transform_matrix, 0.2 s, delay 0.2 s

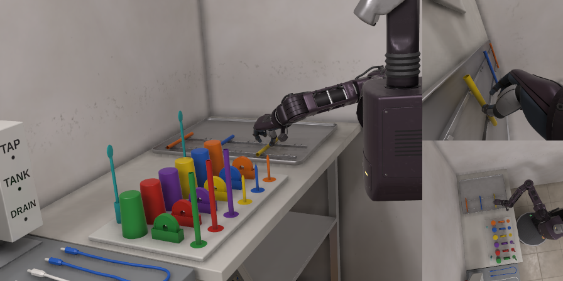R 364 -511 40, 3 -54 -84, 91 -33 24, 13, tips 13 21 105, 13 58 106, 5 36 63, -8 34 56, -18 33 50. Base. Camera 245 1124 555, 17 -94 -29, -99 -15 -9
matrix: 0.405 0.914 0.028 0.364 0.773 -0.326 -0.544 -0.511 -0.488 0.242 -0.838 0.040; gripper: 0.013; thumb: 0.013 0.021 0.105; index: 0.013 0.058 0.106; middle: 0.005 0.036 0.063; ring: -0.008 0.034 0.056; little: -0.018 0.033 0.050
base: 0.000 0.000 0.000

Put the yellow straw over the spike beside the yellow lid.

matrix: 0.410 0.911 0.036 0.364 0.775 -0.327 -0.541 -0.511 -0.481 0.249 -0.841 0.023; gripper: 0.001; thumb: 0.013 0.030 0.105; index: 0.013 0.049 0.106; ring: -0.008 0.033 0.056
